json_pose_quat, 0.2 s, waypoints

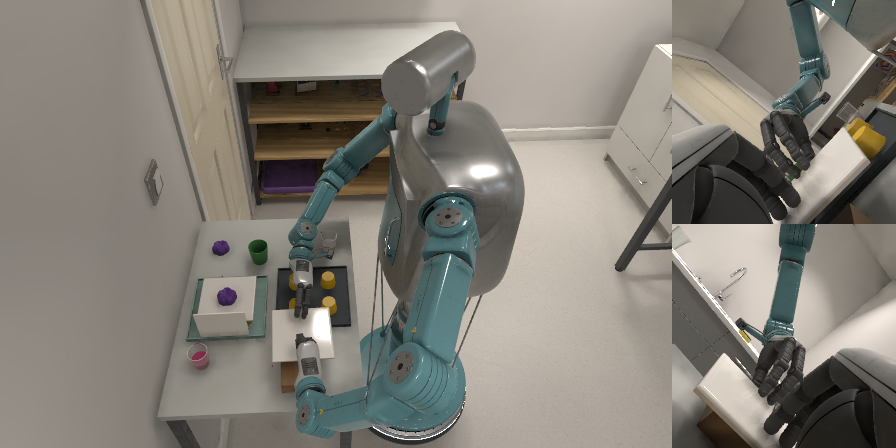R 371 163 79, 14 63 -77, -4 78 63, 19, tips 15 24 125, 22 58 126, 4 58 124. L 365 284 78, 21 -60 -77, -4 78 -62, 19, tips 15 -28 125, 20 -62 124, 4 -62 125. Base. Camera 311 892 1118, -3 -71 -70, -100 5 -1
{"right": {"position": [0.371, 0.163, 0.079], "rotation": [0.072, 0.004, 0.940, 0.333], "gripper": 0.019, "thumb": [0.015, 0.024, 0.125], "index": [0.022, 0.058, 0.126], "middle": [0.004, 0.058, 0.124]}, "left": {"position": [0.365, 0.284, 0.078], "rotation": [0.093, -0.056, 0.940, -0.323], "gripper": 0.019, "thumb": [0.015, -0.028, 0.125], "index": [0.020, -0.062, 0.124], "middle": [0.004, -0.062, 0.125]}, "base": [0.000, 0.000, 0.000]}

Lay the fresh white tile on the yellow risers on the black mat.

{"right": {"position": [0.362, 0.120, 0.079], "rotation": [0.074, 0.012, 0.941, 0.329], "gripper": 0.004, "thumb": [0.016, 0.039, 0.122], "index": [0.021, 0.049, 0.123], "middle": [0.004, 0.056, 0.124]}, "left": {"position": [0.357, 0.240, 0.078], "rotation": [0.087, -0.048, 0.942, -0.320], "gripper": 0.004, "thumb": [0.016, -0.043, 0.121], "index": [0.020, -0.056, 0.123], "middle": [0.004, -0.060, 0.124]}}
